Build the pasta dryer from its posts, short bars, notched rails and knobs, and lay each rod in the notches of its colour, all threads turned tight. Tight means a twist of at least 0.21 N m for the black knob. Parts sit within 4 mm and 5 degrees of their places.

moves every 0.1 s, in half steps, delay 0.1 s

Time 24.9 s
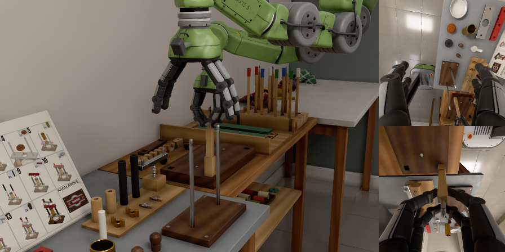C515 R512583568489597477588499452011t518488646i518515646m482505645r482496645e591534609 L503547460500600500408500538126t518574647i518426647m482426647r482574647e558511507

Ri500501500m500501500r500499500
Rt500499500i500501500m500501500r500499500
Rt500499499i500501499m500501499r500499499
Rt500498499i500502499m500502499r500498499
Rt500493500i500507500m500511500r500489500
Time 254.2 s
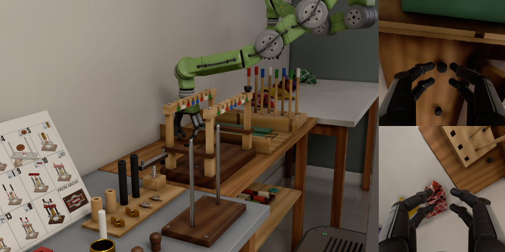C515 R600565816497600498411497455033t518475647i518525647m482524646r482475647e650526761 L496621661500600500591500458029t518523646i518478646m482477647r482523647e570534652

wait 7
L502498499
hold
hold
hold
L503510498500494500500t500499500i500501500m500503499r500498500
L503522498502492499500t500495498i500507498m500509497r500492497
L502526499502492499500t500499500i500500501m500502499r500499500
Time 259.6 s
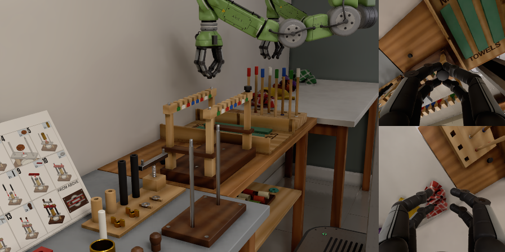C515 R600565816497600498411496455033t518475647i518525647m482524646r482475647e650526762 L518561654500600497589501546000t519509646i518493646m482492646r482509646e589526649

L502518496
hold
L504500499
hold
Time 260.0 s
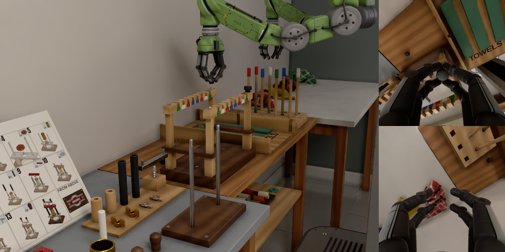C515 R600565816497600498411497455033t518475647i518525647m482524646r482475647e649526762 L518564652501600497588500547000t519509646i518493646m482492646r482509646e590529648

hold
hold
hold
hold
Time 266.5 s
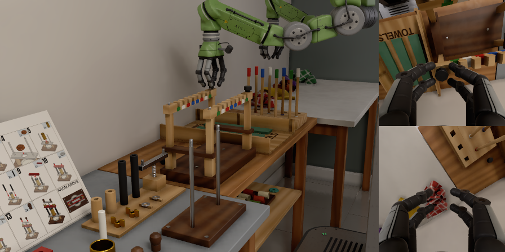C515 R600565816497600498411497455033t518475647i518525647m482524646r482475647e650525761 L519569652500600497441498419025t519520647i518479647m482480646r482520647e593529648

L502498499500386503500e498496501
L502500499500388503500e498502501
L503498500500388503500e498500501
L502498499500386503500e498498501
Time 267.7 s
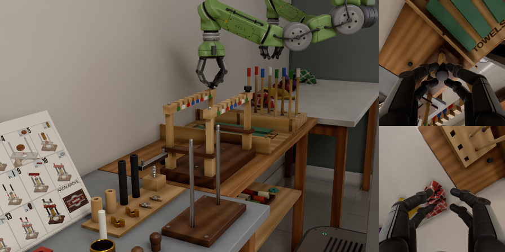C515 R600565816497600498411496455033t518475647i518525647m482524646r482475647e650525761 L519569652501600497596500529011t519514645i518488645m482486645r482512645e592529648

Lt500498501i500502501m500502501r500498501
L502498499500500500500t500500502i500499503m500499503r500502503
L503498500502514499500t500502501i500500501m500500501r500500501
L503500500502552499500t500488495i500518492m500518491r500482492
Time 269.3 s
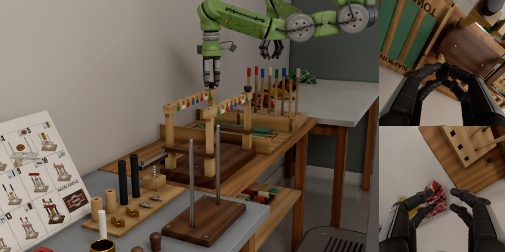C515 R600565816497600498411496455033t518475646i518525647m482524646r482475647e650525761 L519569652500600498494498400000t519507645i518494645m482495645r482507646e594521648

L502500499500614497500t500499500i500503499m500502499r500496499e500496500
L503500498500614497500t500499500i500502500m500501500r500497499e498504501
L502500499500614497500t500499500i500501499r500498499e498504501
L502500499500614497500t499500500i500501499m500501500r500498499e498502501
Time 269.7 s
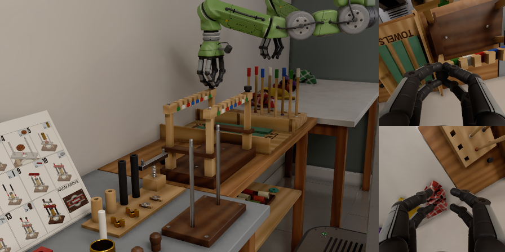C515 R600565816497600498411496455033t518475646i518525647m482524646r482475647e650525761 L519569652500600498422499437000t519508646i518493646m482494645r482507646e595519648

L502500499500614497500i500501500m500499500r500499500e498502501
L502500499500616497500t500501500i500501500r500499500
L502500499500616497500i500501500e500498500
Re498500501 L502500499500614497500i500500499m500499501r500501500e500508500
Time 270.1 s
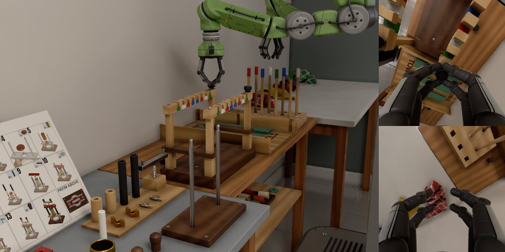C515 R600565816497600498411496455033t518475647i518525647m482524646r482475647e650525762 L519569652501600498401501515000t519508646i518492646m482493645r482508646e594519648

L502500499502614499500i500501500r500499500
L502500499502614499500t499500500i500502499m500501500r500498499
L503500498500614497500t499498500i500504499m500503499r500496499
L502500499500614497500
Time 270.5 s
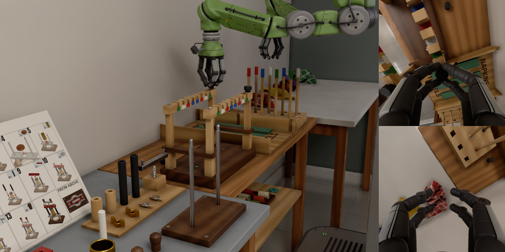C515 R600565816497600498411497455033t518475647i518525647m482524646r482475647e650525761 L519569652500600498445502583001t519508646i518491646m482493646r482508646e595518648

L502500499500614497500t500499500i500505499m500503499
L502500499502614499500i500502499m500501500r500498499
L502500499502606499500m500500499
L502500499500568500500t500501500i500501499m500499500r500499499
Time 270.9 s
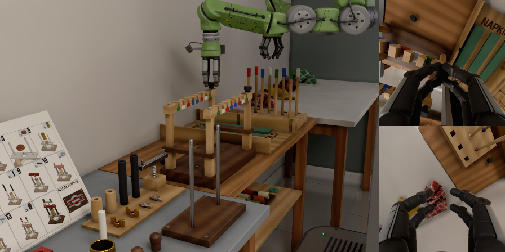C515 R600565816497600498411496455033t518475646i518525647m482524646r482475647e650525761 L519569652501600498525502597000t519508646i518492646m482493646r482508646e595514648

L502500499500526500500i500501500r500499500
hold
Li500503500m500501500r500498500
Lm500502500
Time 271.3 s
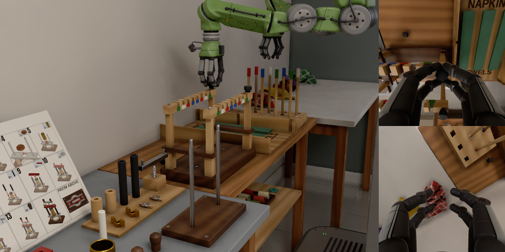C515 R600565816497600498411496455033t518475647i518525647m482524646r482475647e650525762 L519569652500600498553502585000t519508646i518492646m482493646r482508646e596513648

Lm500501500
Lt500501500i500501499m500500501r500499499e496506501
Lt500506501i500495500m500494501r500504500
L502500499500496500500t500510501i500489500m500489501r500510500
L502500499500490500500t500510500i500488500m500487500r500511500
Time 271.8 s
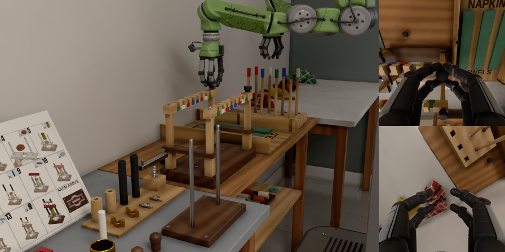C515 R600565816497600498411496455033t518475647i518525647m482524646r482475647e650526762 L519569652500600498552502585003t519510646i518492646m482492646r482509646e595514648

L502498499498466501500i500491500r500509500
L502498499500426503500
L503498500500398503500t500501500r500502500
L503498498500388503500
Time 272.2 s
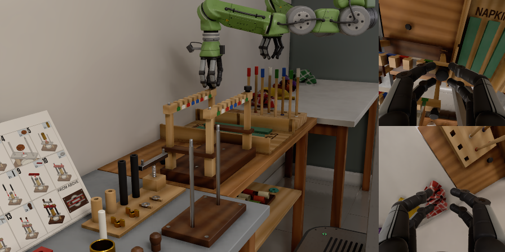C515 R600565816497600498411496455033t518475646i518525647m482524646r482475647e650526762 L519569652500600498527502596024t519520646i518480646m482480646r482520646e595515648

L502498499500386503500
L502500499500386503500
L502500499500386503500
L502500499500386503500
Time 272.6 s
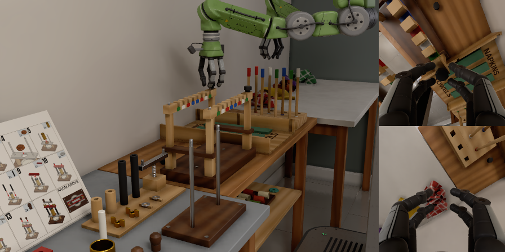C515 R600565816497600498411496455033t518475647i518525647m482524646r482475647e650526762 L519569652500600498448502585025t519520646i518479646m482479646r482521646e595520648

L503498500500388503500
L503498500500388503500
L502500499500386503500
L502500499500386503500
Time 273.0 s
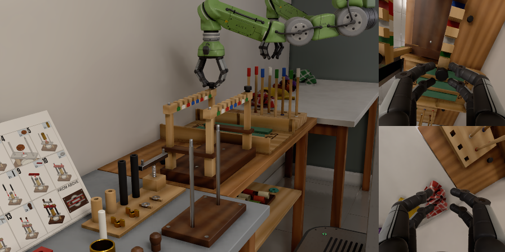C515 R600565816497600498411496455033t518475647i518525647m482524646r482475647e650526762 L519569652500600497402501519025t519520646i518479646m482479646r482521646e594525648

L502498499500386503500
L502498499501388502500e496508501
L502498499500388503500e499498498
L503500500500386503500
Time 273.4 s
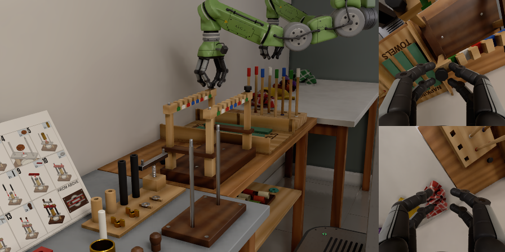C515 R600565816497600498411497455033t518475647i518525647m482524646r482475647e650526762 L519569652500600498420499441025t519520646i518479646m482479646r482521646e592528648

L504500499500386503500e497504502
L502498499500386503500e496498501
L502500499500388503500e498496501
L502500499500388503500e498500501
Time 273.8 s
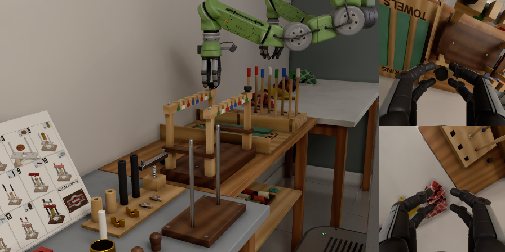C515 R600565816497600498411497455033t518475647i518525647m482524646r482475647e650525761 L519569652500600497490497401025t519520646i518479646m482479646r482521646e592528648

L502498499501386504500e500500500
L502498499501386504500e498500501
L503498500501386502500e496500501
L504498499501386502500e497500500
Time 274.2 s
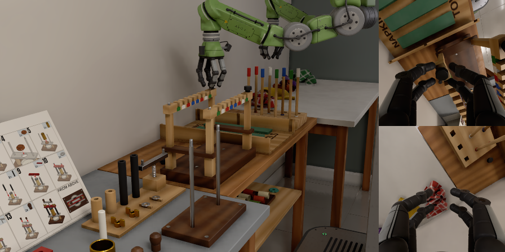C515 R600565816497600498411497455033t518475647i518525647m482524646r482475647e650525761 L519569652500600497566498425025t519520646i518479646m482479646r482521646e593528648

L502500499500388503500i500501500m500501500r500499500e498500501
L502500499500388503500t500495498i500509497m500509497r500491497e497502502
L502500499500386503500t500499500i500502500m500502500r500498500e497504500
L502498499500386503500t500497501i500503501m500503501r500497501
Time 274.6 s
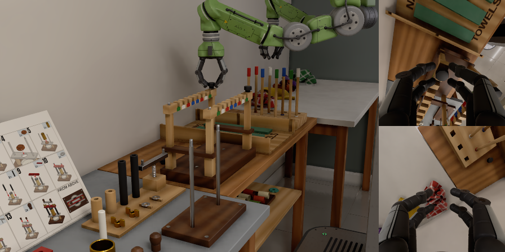C515 R600565816497600498411496455033t518475646i518525647m482524646r482475647e650525761 L519569652501600498600499498022t519519646i518482646m482482646r482518646e592529648

L502498499500412503500i500501502m500501502r500499502
L502498499500456503500t500496501i500504501m500504501r500496501
Lt500495500i500505500m500505500r500495500
L504498499500504500500t500495500i500506500m500506500r500494500
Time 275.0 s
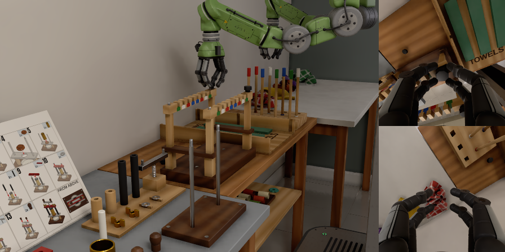C515 R600565816497600498411497455033t518475647i518525647m482524646r482475647e650525761 L519569652500600498583501555015t519516647i518485647m482485647r482515647e592531648

L503498500502530499500t500496499i500506498m500506498r500494498
L502498499500572497500t500490495i500515493m500515493r500485493
L502500499500604497500t500484492i500523488m500523488r500477488
L502498499500614497500t500490496i500516493m500515493r500485493
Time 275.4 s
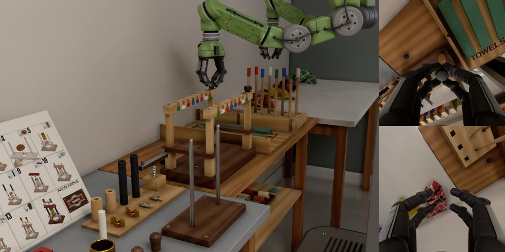C515 R600565816497600498411496455033t518475646i518525647m482524646r482475647e650525761 L519569652501600498594500534001t519509645i518492645m482493645r482508645e592530648

L502498499500614497500i500512495m500512495r500487495
L503498500502614499500t499494498i500511495m500511495
L504498499502614499500i500510496m500510496r500488495
L503500498500614497500t499496498i500508497m500508497r500491496
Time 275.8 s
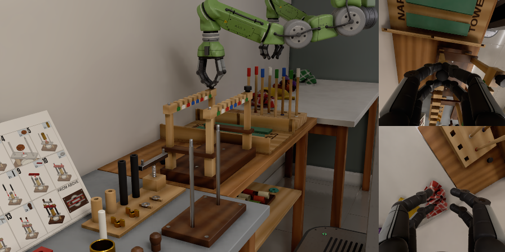C515 R600565816497600498411497455033t518475647i518525647m482524646r482475647e650525761 L519569652501600498588498453000t519506645i518494645m482495645r482507645e593526648

L502500499499614498500t500497499i500506498m500505498r500494497
L502500499500614497500t500499500i500504499m500503499r500496499
L502500499500614497500t499500500i500502499m500501499r500497499
L502500499500614497500i500501500m500501500r500498500
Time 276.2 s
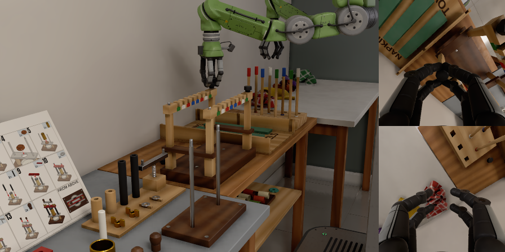C515 R600565816497600498411496455033t518475646i518525647m482524646r482475647e650525761 L519569652500600498525498403000t519507645i518494645m482494645r482507645e594522648

L502500499500614497500t499500500m500499500r500499500e501492502
L502500499500616497500t500501501i500500501e500502500
L503500498500614497500r500500499
L502500499500614497500m500499501r500501500e500498500
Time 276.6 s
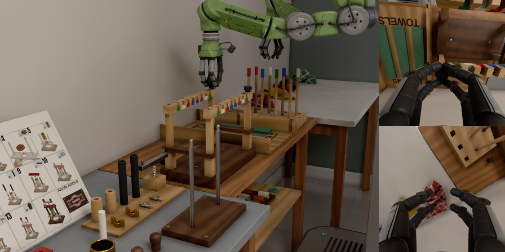C515 R600565816497600498411496455033t518475647i518525647m482524646r482475647e650525762 L519569652501600498445498417000t519507646i518493646m482493645r482507646e594520648

Re498498501 L502500499500614497500i500500499e498506501
L502500499500614497500
Re498496501 L502500499502614499500m500499500e500500500
Re498496501 L502500499502614499500e500504500
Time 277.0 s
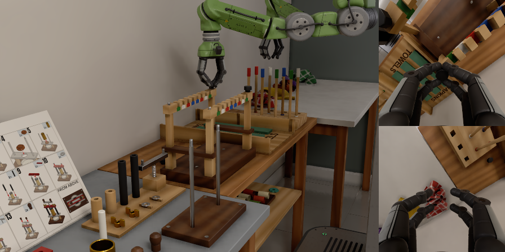C515 R600565816497600498411496455033t518475647i518525647m482524646r482475647e650525761 L519569652501600497401500484000t519508646i518491646m482493646r482509646e594520648

L503500498500614497500i500501500e498504501
L502500499499614498500
L502500499500616497500i500502500m500500501r500498500
L502500499500616497500
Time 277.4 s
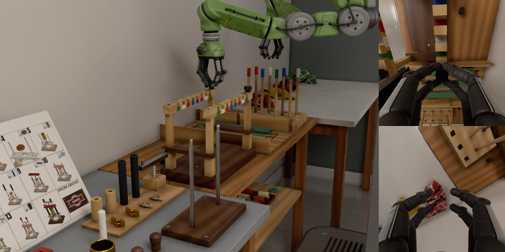C515 R600565816497600498411496455033t518475646i518525647m482524646r482475647e650525761 L519569652500600497422502562001t519508646i518491646m482492646r482509646e595519648

L502500499502614499500
L502500499502614499500
L502500499500614497500
L502500499500614497500
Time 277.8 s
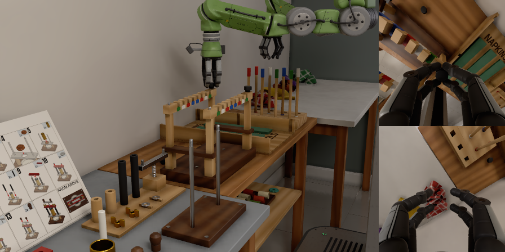C515 R600565816497600498411496455033t518475646i518525647m482524646r482475647e650525761 L519569652500600498494502600001t519508646i518491647m482493646r482509647e595515648

L502500499500590497500
L502500499500544500500
hold
hold
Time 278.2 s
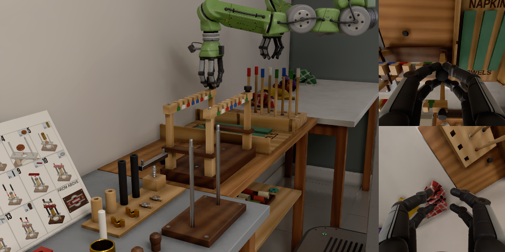C515 R600565816497600498411496455033t518475646i518525647m482524646r482475647e650525761 L519569652500600498552502585001t519508646i518491647m482493647r482509647e595514648

Lt499501500i500501500e496510501
Lt499504500i500498500m500497500r500502500
L502500499500494500500t500509500i500493500m500491500r500507500
L502500499500482500500t500511501i500489500m500488500r500511500
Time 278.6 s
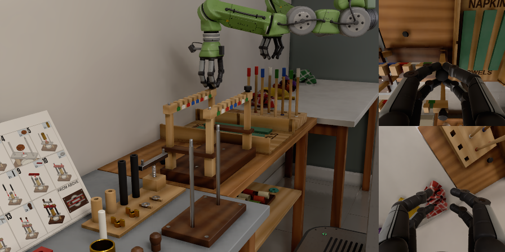C515 R600565816497600498411497455033t518475647i518525647m482524646r482475647e650525761 L519569652500600498552502585002t519509646i518491647m482492646r482509647e595515648

L502498499501444502500t500508500i500490500m500489500r500510500
L502498499500408503500m500494500
L503498498500390503500
L503498500500388503500t500501500i500499500
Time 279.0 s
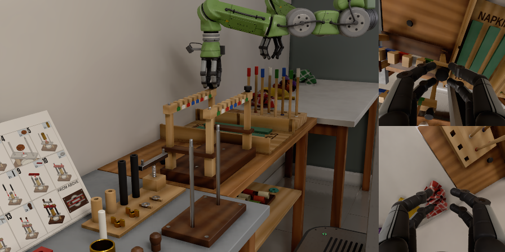C515 R600565816497600498411497455033t518475646i518525647m482524646r482475647e650525761 L519569652500600498517502598024t518520646i518480647m482480646r482520647e595517648

L502498499500386503500
L502500499500386503500
L502500499500386503500
L502500499500386503500
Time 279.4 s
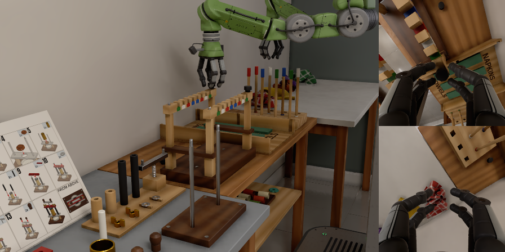C515 R600565816497600498411496455033t518475647i518525647m482524646r482475647e650525761 L519569652500600498439502579025t518520646i518479647m482480646r482521647e594522648

L502498499500388503500
L503498500500388503500
L503498500500386503500
L502498499500386503500e494510499
